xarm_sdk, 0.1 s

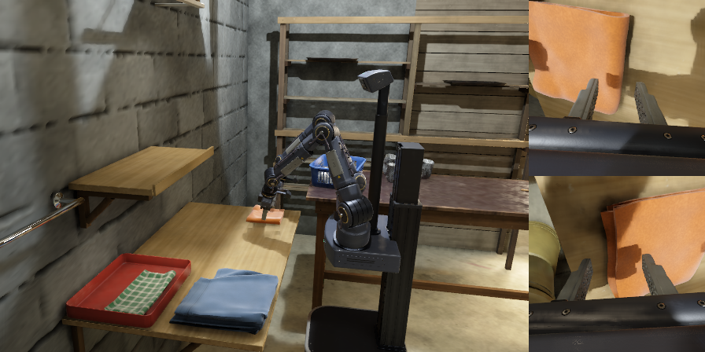R 451 -200 49, 17 28 -94, 0 96 29, 61. L 464 -22 58, 18 -34 -92, 3 94 -34, 44. Base. Camera 172 1816 770, 15 -95 -27, -99 -17 2
right.set_servo_cartesian([450.7, -200.2, 49.4, 163.0, 9.4, 177.2])
right.set_gripper_position(469)
left.set_servo_cartesian([464.3, -21.6, 58.4, -159.7, 10.3, -178.2])
left.set_gripper_position(342)
base.move(0.0, 0.0, 0.0)

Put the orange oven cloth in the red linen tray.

right.set_servo_cartesian([461.0, -188.2, 48.2, 165.4, 12.6, 176.6])
right.set_gripper_position(438)
left.set_servo_cartesian([465.0, -31.4, 50.7, -162.7, 12.7, -177.2])
